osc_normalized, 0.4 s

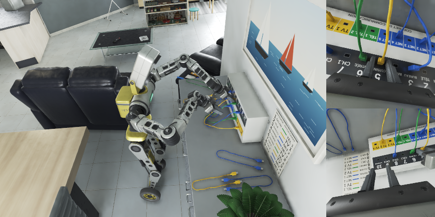R 566 -92 1200, 76 13 -64, -17 98 -1, 30. L 665 137 1113, 71 11 -70, -17 99 -1, 30. Base. Camera 451 -1068 2114, -18 72 -67, 98 15 -10

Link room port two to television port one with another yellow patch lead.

[-0.064, -0.155, 0.007, 0.017, -0.104, -0.101, 0.46, -0.048, -0.006, 0.055, 0.000, 0.000, 0.000, 0.46, 0.000, 0.000, 0.000]
